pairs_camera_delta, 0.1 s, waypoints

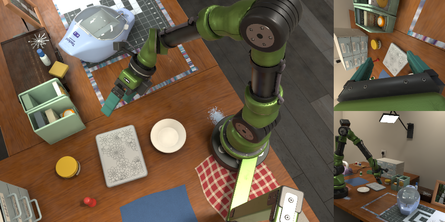R -136 -21 836, -53 66 52, 39 -36 85, 94. Camera 1649, -1 -39 -92

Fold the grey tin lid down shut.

done
